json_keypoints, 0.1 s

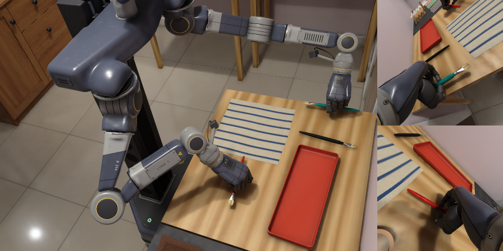R 396 -183 13, 0 0 -100, 100 5 0, 1, tips 17 34 106, 18 58 107, 6 44 68, -10 40 61, -21 39 55. L 618 212 15, 0 0 -100, -3 100 0, 2, tips 17 -34 106, 19 -58 107, 6 -44 68, -10 -40 61, -21 -40 54. Base. Camera 655 -783 1027, -37 57 -73, 91 38 -16
{"right": {"points": [396.1, -183.1, 132.7, 385.4, -183.5, 12.7, 406.6, -182.6, 12.7], "thumb": [17.3, 34.4, 105.8], "index": [18.4, 57.5, 107.5], "middle": [6.5, 43.6, 68.1], "ring": [-9.5, 40.0, 60.7], "little": [-21.2, 39.2, 54.8]}, "left": {"points": [618.8, 211.6, 134.7, 618.1, 222.3, 14.7, 618.8, 200.8, 14.7], "thumb": [17.5, -34.3, 105.9], "index": [18.9, -57.8, 107.0], "middle": [6.3, -43.8, 68.3], "ring": [-9.5, -40.1, 60.7], "little": [-21.3, -40.1, 54.3]}, "base": [0.0, 0.0, 0.000]}

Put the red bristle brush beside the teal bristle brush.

{"right": {"points": [395.2, -182.7, 150.2, 384.9, -183.2, 30.3, 404.9, -182.3, 30.2], "thumb": [18.4, 38.4, 104.8], "index": [19.3, 55.3, 105.7], "middle": [6.5, 43.6, 65.8], "ring": [-9.5, 40.1, 58.3], "little": [-21.2, 40.2, 53.1]}, "left": {"points": [610.6, 205.4, 151.9, 608.6, 216.5, 32.1, 610.1, 196.5, 31.8], "thumb": [17.7, -37.5, 104.5], "index": [19.2, -55.4, 105.9], "middle": [6.3, -43.8, 65.9], "ring": [-9.5, -40.1, 58.2], "little": [-20.9, -40.6, 52.8]}, "base": [0.0, 0.1, 0.000]}
